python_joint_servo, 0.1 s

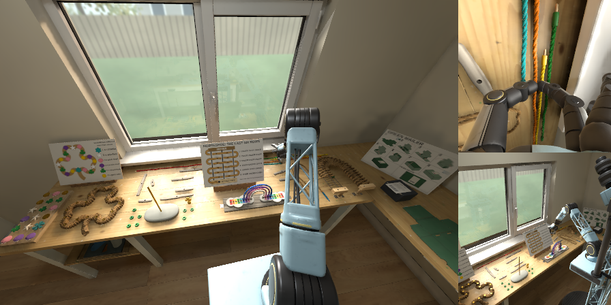R joints 21 57 -12 80 41 28 -55, 857 -386 63, 37 -3 -93, 92 -7 38, 0, tips 0 -6 170, 30 125 157, 0 13 174, -30 123 158. Torso joints 505. Base. Camera 23 187 906, 75 -14 -65, -19 -98 0
arm.servo_j([0.370, 1.000, -0.211, 1.392, 0.709, 0.495, -0.965])
arm.gripper.move(0.000)
arm.move_thumb(0.000, -0.006, 0.170)
arm.move_index(0.030, 0.125, 0.157)
arm.move_middle(0.000, 0.013, 0.174)
arm.move_ring(-0.030, 0.123, 0.158)
torso.move(0.505)
base.move(0.000, 0.000, 0.000)

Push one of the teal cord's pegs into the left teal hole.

arm.servo_j([0.378, 1.013, -0.197, 1.405, 0.719, 0.466, -0.969])
arm.move_thumb(0.000, -0.011, 0.175)
arm.move_index(0.030, 0.125, 0.156)
arm.move_middle(0.000, 0.007, 0.174)
arm.move_ring(-0.030, 0.125, 0.157)
